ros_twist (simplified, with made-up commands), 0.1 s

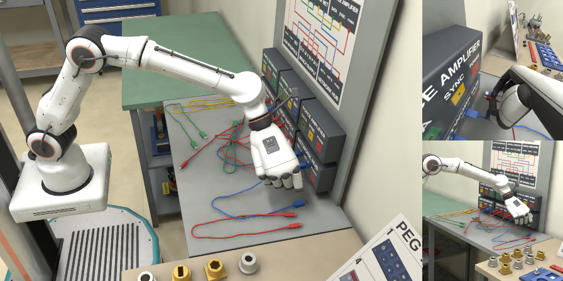R 751 -278 54, 38 10 -92, 0 -99 -11, 0, tips 23 54 154, 26 79 156, 9 64 88, -14 62 78, -32 60 71. Base. Camera 428 -953 775, 11 78 -62, 99 -16 -3

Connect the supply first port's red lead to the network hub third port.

twist: {linear: {x: 0.057, y: 0.002, z: -0.002}, angular: {x: 0.01, y: -0.02, z: -0.03}}
gripper: {position: 0.000}
thumb: {thumb_x: 0.006, thumb_y: 0.012, thumb_z: -0.009}
index: {index_x: 0.010, index_y: -0.015, index_z: -0.009}
middle: {middle_x: 0.000, middle_y: 0.000, middle_z: 0.000}
ring: {ring_x: 0.000, ring_y: 0.000, ring_z: 0.000}
little: {little_x: 0.000, little_y: 0.000, little_z: 0.000}
cmd_vel: {linear: {x: 0.000, y: 0.000}, angular: {z: 0.00}}
